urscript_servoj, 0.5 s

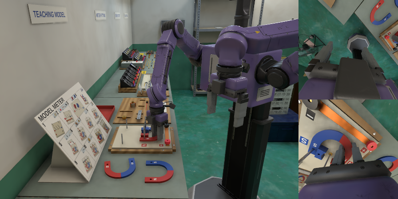R joints 130 -10 24 96 -9 -42 36, 480 -48 32, 0 1 -100, -24 97 1, 26. L joints 161 49 26 105 -22 -98 59, 464 315 276, 0 0 -100, 0 -100 0, 94. Torso joints 727. Base. Camera 947 730 558, -45 -82 -35, -87 49 -2
servoj([2.2655, -0.1796, 0.4162, 1.6715, -0.1579, -0.7272, 0.6303]) # right
rq_move(185) # right
servoj([2.8142, 0.8490, 0.4503, 1.8378, -0.3863, -1.7098, 1.0234]) # left
rq_move(0) # left
set_torso([0.727])
set_base([0.000, 0.000, 0.0000])

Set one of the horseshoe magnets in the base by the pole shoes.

servoj([2.2499, -0.1886, 0.4088, 1.6637, -0.1623, -0.7153, 0.6292]) # right
rq_move(212) # right
set_base([0.000, 0.000, 0.0005])
